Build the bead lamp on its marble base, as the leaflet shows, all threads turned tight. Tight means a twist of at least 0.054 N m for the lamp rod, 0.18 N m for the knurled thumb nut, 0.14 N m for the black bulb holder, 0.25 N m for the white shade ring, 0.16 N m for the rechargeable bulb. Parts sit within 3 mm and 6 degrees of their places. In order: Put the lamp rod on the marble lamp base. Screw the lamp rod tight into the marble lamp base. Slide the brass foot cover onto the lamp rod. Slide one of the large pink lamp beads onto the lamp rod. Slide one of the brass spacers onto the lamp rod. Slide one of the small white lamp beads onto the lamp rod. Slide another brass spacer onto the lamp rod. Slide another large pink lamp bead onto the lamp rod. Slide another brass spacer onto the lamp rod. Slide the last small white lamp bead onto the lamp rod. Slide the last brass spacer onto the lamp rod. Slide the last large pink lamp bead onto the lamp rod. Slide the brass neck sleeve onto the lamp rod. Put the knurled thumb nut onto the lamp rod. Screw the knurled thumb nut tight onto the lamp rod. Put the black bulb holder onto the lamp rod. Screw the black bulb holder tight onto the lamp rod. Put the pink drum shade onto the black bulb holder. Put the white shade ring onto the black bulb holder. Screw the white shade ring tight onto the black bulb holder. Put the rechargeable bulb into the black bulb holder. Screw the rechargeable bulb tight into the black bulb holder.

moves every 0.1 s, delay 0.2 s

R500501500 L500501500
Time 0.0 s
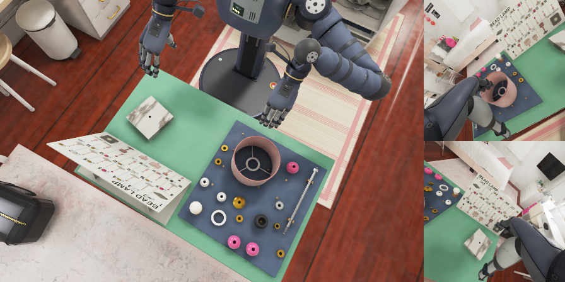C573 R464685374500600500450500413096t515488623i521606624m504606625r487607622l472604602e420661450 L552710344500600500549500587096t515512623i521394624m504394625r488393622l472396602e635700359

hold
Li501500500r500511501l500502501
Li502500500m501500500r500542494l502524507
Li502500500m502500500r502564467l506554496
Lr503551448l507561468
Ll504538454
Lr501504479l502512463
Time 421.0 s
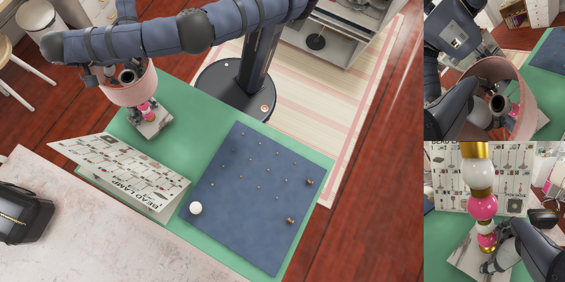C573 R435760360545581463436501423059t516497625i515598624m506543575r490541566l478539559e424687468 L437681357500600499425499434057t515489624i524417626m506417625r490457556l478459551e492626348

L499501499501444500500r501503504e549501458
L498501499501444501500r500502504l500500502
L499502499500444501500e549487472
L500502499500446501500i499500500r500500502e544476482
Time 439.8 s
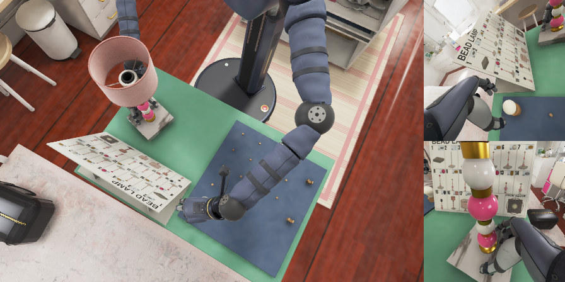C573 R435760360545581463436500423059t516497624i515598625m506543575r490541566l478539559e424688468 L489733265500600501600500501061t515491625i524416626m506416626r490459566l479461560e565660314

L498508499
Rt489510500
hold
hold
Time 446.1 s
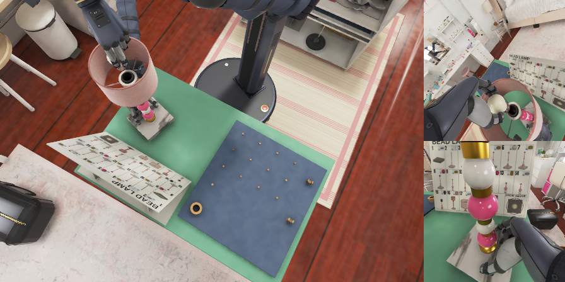C573 R435760360545581463436500423058t516497624i515597625m506543575r490541566l478539559e424688468 L437657357500600499437500578037t515480624i524428626m506428625r490458556l478458551e497601357

Rt489509500
Rt489510501i499496501 L499503498500499500500
hold
Rt489510501i499497501
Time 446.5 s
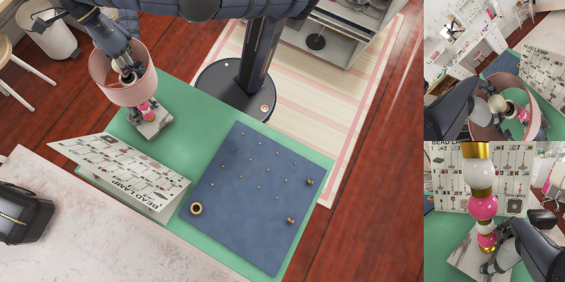C573 R435760360545581462436500423058t516497624i515596626m506543575r490541566l478539559e424688469 L437664356500600500421500561037t515480624i524428626m506428625r490458556l478458551e494608357

Rt489510500
L498502498
Ri498497500 L498503499500500498500e498496508
Rt488508500 L498506500499500495500e494495516
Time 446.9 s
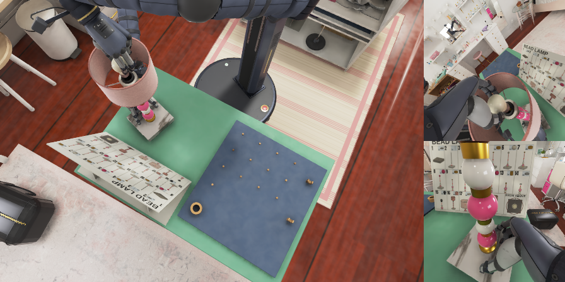C573 R435760360545581463436500423057t516498625i515597626m506543575r490541566l478539559e424688468 L437664356500600500420500561037t515480624i524428626m506428625r490458556l478458551e494608357

L497508500499500495500e493498515
L497509499e495502506
Ri499497500 L498510498e498505499
Rt489507499 L499510498e499505496
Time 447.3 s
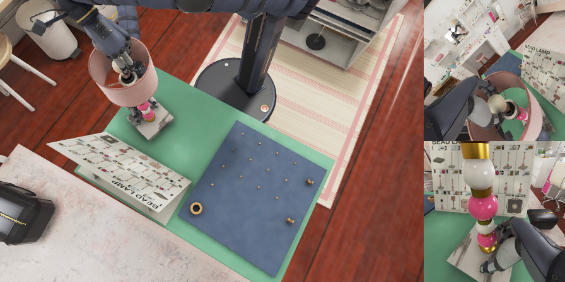C573 R435759360545581463436500423057t516498625i515597626m506543575r490541566l478539559e424687468 L437666357505600499421505561037t515480624i524428626m506428625r490458556l478458551e491607361

Ri499498500 L499509498e500504497
Rt489506499 L499508498e500503497
hold
L498504499
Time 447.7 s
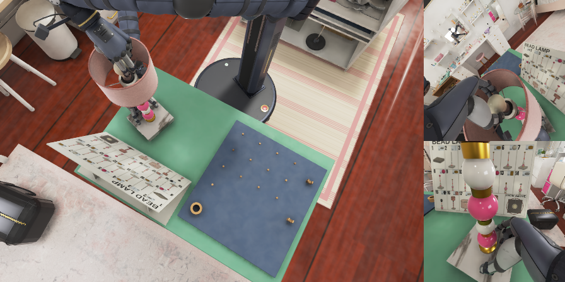C573 R435760360545581463436500423058t516497624i515597625m506543575r490541566l478539559e424688468 L437669357505600499420505560037t515480624i524428626m506428625r490458556l478458551e491610360

hold
hold
L498504498500524499500t502481496i498511497m500510497r500499500e509499485
L498504499500548499500e520489476
L498503499500558500500e528479475
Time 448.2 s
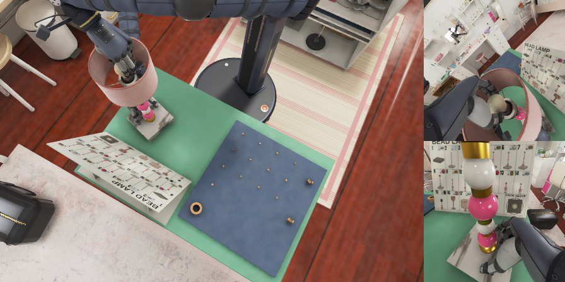C573 R435760360545581463436500423058t516498624i515597625m506543575r490541566l478539559e424688468 L437670357505600499420505560037t515480624i524428626m506428625r490458556l478458551e491610360

Ri499498500 L498503499500558500500
L498503499500558500500
Rt489507500 L498503499500558500500
L499503499501558500500
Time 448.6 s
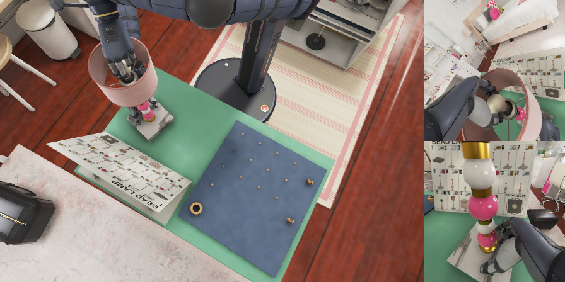C573 R435760360545581463436500423058t516498624i515597625m506543575r490541566l478539559e424687468 L437670357502600495495505600036t516480624i523428625m506429625r490457556l478458551e505603345

L499503499501558500500
L498503499500558500500e546513464
L499503499500557500500t501480496m500509497
Ri499499501 L499503499500551500500e536518476
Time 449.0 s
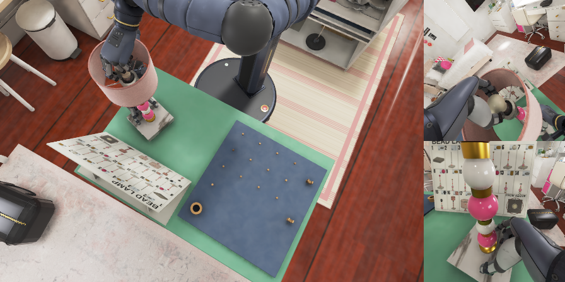C573 R435760360545581463436500423058t516497624i515597625m506543575r490541566l478539559e424687468 L437670357499600495565505576037t516480624i523428625m506429625r490457556l478458551e519605333

L498503499501544500500
L498503499501540500500
L498503499501538500500
L499503499500537500500e505518492
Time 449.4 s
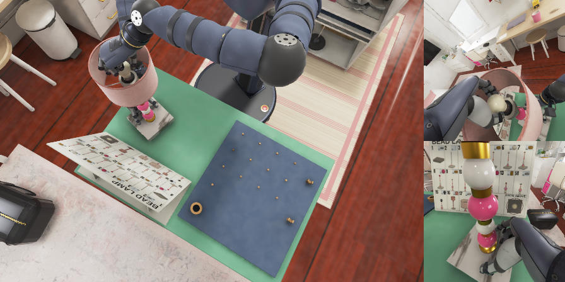C573 R435760360545581463436500423058t516498625i515597626m506543575r490541566l478539559e424688469 L437670357496600497599504510036t516480624i523428625m506428625r490457556l478458551e533612322

L498503499500537500500
L498503499500539500500
Ri498500499 L499503498501542500500e482526500
L498503498501545500500
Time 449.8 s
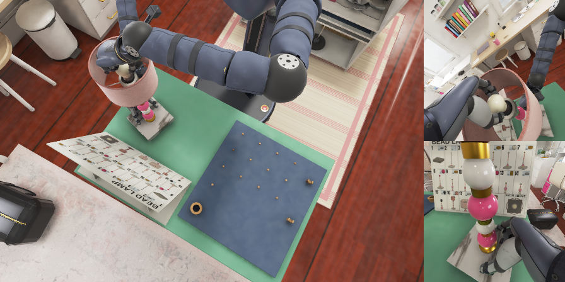C573 R435760360545581463436500423058t516498625i515597626m506543575r490541566l478539559e424688468 L437670357495600500587504451037t515480624i523429625m506429625r490457556l478458551e534625318

L498503498500551500500t500480496
L498503498500556500500e453513522
L498503498500558500500
L498503499500554500500
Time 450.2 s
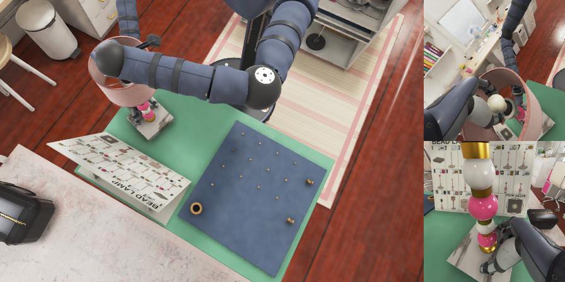C573 R435760360545581463436500423058t516498625i515597625m506543575r490541566l478539559e424687468 L438670357496600503544504410037t516480624i523428625m506429625r490457556l478458551e524632320

L498503499500539499500e462497531
L498502499500525499500
L499502498499520500500
L498502498499519500500
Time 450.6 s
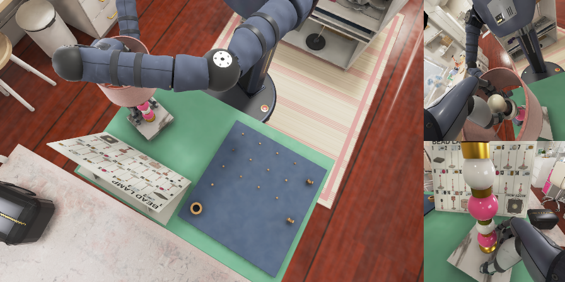C573 R435760360545581463436500423058t516498625i515597625m506543575r490541566l478539559e424687468 L437670357499600506472506404036t515480624i523429625m506429625r490457556l478458551e504634333

L498503499499519499500e485488520
L498503499499517499500e486476521
Ri499500500 L498502498499511500500
L498502498499504500500
